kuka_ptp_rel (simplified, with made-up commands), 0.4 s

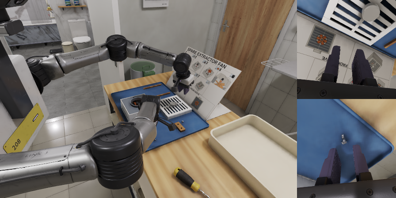R joints 94 1 -109 80 -82 72 -80, 515 86 37, 0 0 -100, -39 -92 0, 24. L joints 101 28 -112 57 92 -75 -110, 720 304 132, 21 18 -96, -65 76 0, 24. Torso joints 380. Base. Camera 456 -429 598, 8 82 -57, 100 -10 1

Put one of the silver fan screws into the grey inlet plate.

R: PTP_REL {A1 -1.42, A2 -0.31, A3 -0.72, A4 -0.93, A5 -0.91, A6 -0.84, A7 -0.87}
